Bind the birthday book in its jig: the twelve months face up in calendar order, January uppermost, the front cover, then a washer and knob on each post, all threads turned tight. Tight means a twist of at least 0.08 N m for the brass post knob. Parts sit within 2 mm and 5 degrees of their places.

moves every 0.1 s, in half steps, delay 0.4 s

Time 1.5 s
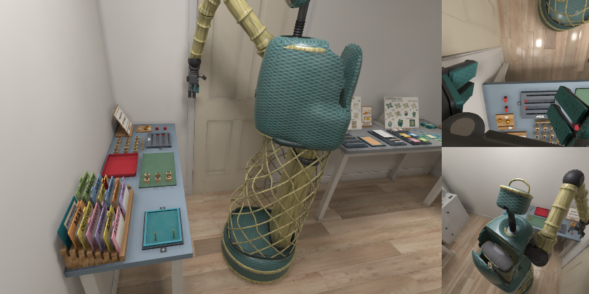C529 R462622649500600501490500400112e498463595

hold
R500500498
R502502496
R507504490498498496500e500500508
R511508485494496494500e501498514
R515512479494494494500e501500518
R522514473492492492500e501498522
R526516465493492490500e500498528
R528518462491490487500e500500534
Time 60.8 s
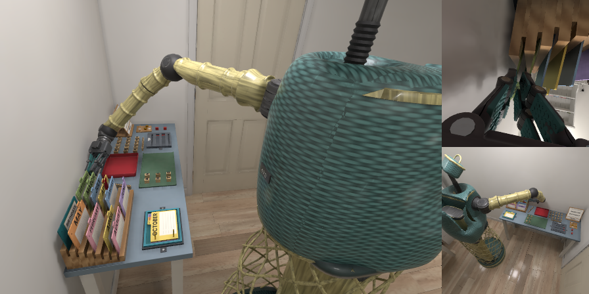C529 R369659458502540408599489497008e454550509

hold
hold
R499498498500500500495
R501498496500500500492
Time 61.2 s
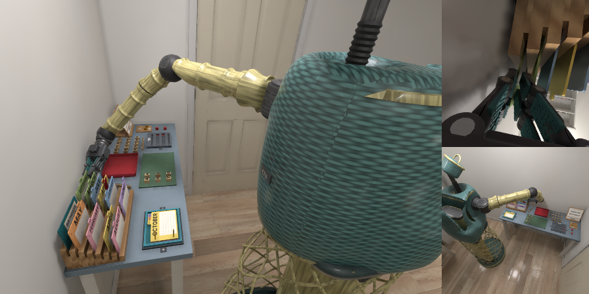C529 R370661453502540409599489497008e453551507

hold
hold
hold
hold
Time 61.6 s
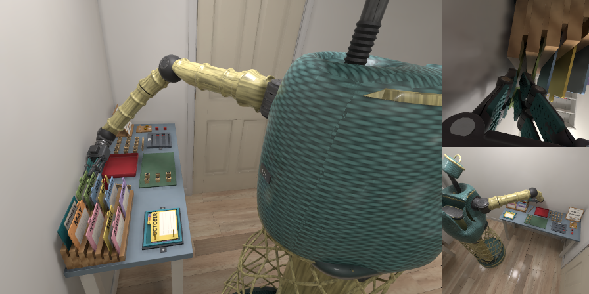C529 R370661453502540408599489497008e453551507

R501490496500502500500
R501480498501500502500
R503462497500498506500
R504448499497494511500
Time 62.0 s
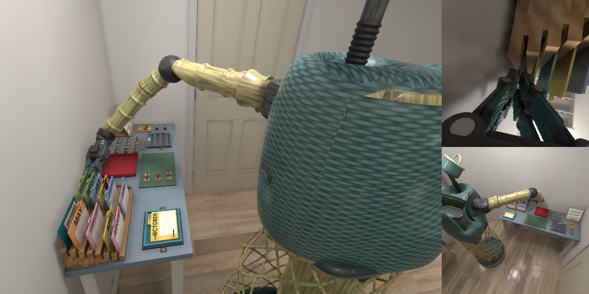C529 R370661453502540408599490498006e452551507

R507436502496488516500e514464515
R505426503495482518500
R502414499493480519500
R506410498494480516500
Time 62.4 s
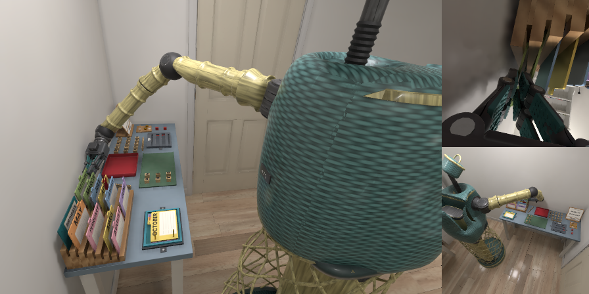C529 R370656453503541409600494501005e453549508

R510414497496484509500
R517424493500488500500
R536456488504492478500
R558492484511498457500e499462488
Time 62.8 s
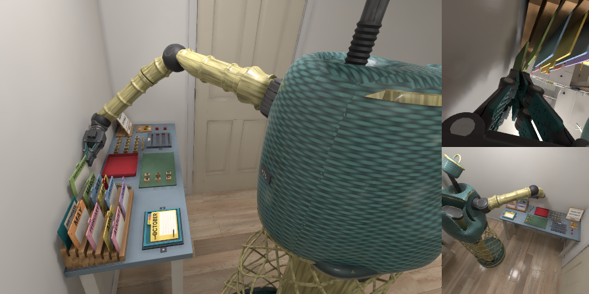C529 R371639453511539408599507514003e456540511

R577524478515502442500e490468478
R588538482519504434500e482478474
R595544482520504430500e479484469
R594544480522504430500
